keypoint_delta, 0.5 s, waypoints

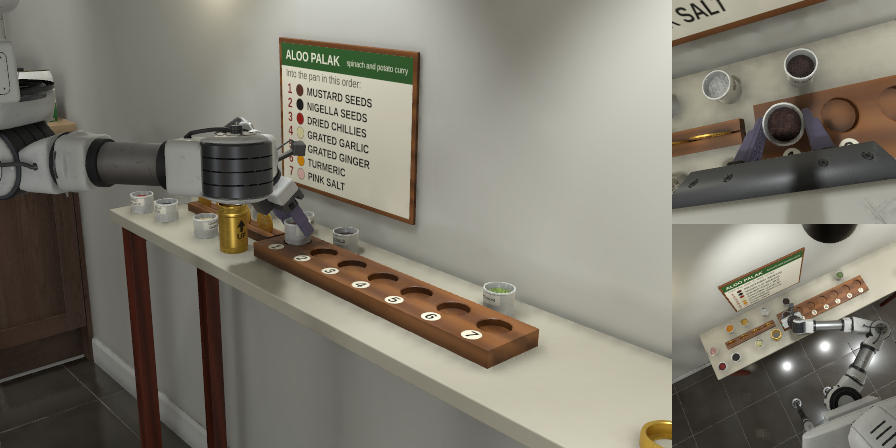R -75 476 1469, 44 82 36, 63 0 -77, 49. Camera 536, 0 31 95, 100 0 0

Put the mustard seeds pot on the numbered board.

R500513500503501496496500504
